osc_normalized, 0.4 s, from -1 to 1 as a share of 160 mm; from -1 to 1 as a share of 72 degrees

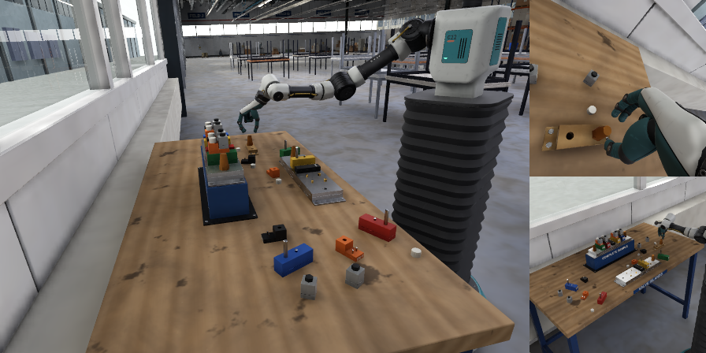R 485 -674 973, -1 0 -100, 50 -86 0, 38, tips 15 20 124, 24 73 125, 6 73 125, -10 40 66, -21 39 60. Base. Camera 1407 452 1327, -62 -69 -37, -74 68 -4

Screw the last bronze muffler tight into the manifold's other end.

[0.004, 0.006, -0.194, 0.003, -0.005, 0.001, 0.55, 0.011, 0.087, -0.013, -0.007, -0.042, -0.006, 0.000, -0.050, -0.011, 0.000, 0.000, -0.012, -0.003, 0.006, -0.010, 0.000, 0.000, 0.000]
